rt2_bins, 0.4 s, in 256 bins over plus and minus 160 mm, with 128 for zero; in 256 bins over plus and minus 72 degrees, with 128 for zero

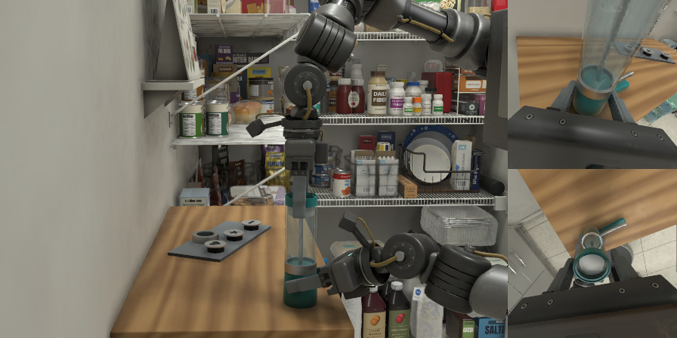R 537 29 175, 0 0 -100, -20 -98 0, 66. L 533 33 41, 75 -54 -37, -58 -81 0, 58. Camera 670 1042 415, -5 -98 -17, -100 5 0

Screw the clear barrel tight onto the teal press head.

0 127 128 128 128 128 208 103 128 128 128 128 128 128 144
